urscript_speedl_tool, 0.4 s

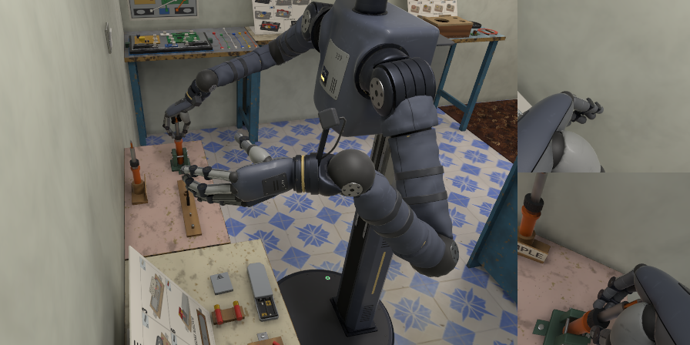R -256 738 1265, -1 100 -1, -100 -1 2, 18, tips 13 30 124, 23 62 125, 6 64 125, -10 43 56, -22 42 51. L -59 379 582, -72 5 69, 67 -16 72, 96, tips 15 12 123, 21 -106 124, 4 -106 125, -13 -107 122, -28 -104 102. Base. Camera 873, 2 58 82, 100 -3 0

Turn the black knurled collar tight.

speedl(in_tool([0.002, 0.000, 0.001, 0.02, 0.00, 1.02]), a=5) # right
rq_move(251) # right
set_thumb([0.000, 0.000, 0.000]) # right
set_index([0.001, 0.004, 0.001]) # right
set_middle([0.000, -0.004, 0.000]) # right
set_ring([0.000, 0.000, 0.000]) # right
set_little([0.000, 0.000, 0.000]) # right
speedl(in_tool([0.000, 0.000, 0.000, 0.00, 0.00, 0.00]), a=5) # left
rq_move(0) # left
set_thumb([0.000, 0.000, 0.000]) # left
set_index([0.000, 0.000, 0.000]) # left
set_middle([0.000, 0.000, 0.000]) # left
set_ring([0.000, 0.000, 0.000]) # left
set_little([0.000, 0.000, 0.000]) # left
set_base([0.000, 0.000, 0.000])
